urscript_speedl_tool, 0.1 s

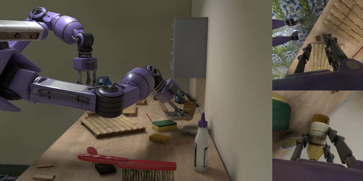R 239 330 1353, 77 64 5, 52 -66 54, 52. L -241 268 1472, 0 100 0, 75 0 66, 46. Camera 413, 0 18 98, 100 0 0

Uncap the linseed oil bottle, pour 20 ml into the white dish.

speedl(in_tool([0.006, 0.003, -0.014, 0.06, -0.19, -0.64]), a=5) # right
rq_move(163) # right
speedl(in_tool([0.000, 0.000, 0.000, 0.00, 0.00, 0.00]), a=5) # left
rq_move(164) # left
